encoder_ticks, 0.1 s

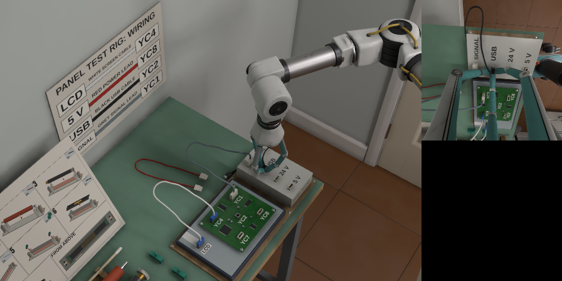R joints 83 51 -88 99 -98 87 84, 511 -206 72, 3 -3 -100, -82 58 -4, 3, tips 0 -6 198, 7 8 199, -4 5 198. Torso joints 390. Base. Camera 172 761 1437, 29 -56 -78, -89 -46 0
2997,2627,1042,3177,932,3037,3002,3,0,-6,198,7,8,199,-4,5,198,390,0,0,2048

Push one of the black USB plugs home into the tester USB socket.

2996,2628,1042,3177,931,3036,3002,38,0,12,189,-18,-10,185,17,-10,185,389,0,0,2048
